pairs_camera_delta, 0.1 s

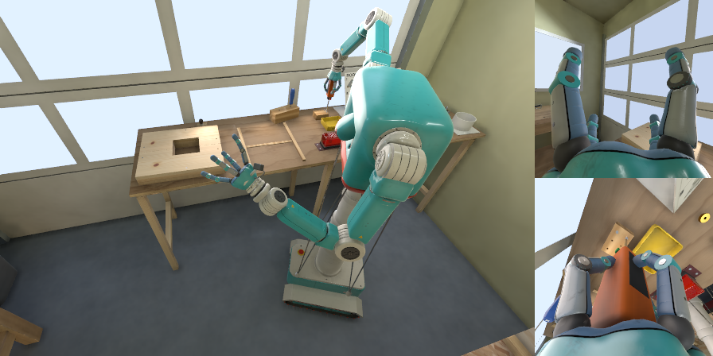R 397 -549 1587, -7 69 72, 6 72 -69, 35, tips 0 -24 121, 25 0 121, 0 25 121, -23 0 122. L -142 -66 759, -75 -65 -10, 66 -74 -15, 126, tips 0 73 123, 73 0 123, 0 -73 123, -73 0 123. Base. Camera 910, 3 -71 -70

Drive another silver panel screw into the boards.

R: position x=+1 y=+3 z=+3 grip=-15 thumb thumb_x=+0 thumb_y=+30 thumb_z=-20 index index_x=-42 index_y=+0 index_z=-33 middle middle_x=+1 middle_y=-42 middle_z=-32 ring ring_x=+40 ring_y=+0 ring_z=-32 | L: position x=+0 y=+0 z=+0 | base forward=+0 left=+0 turn_left=+0.0
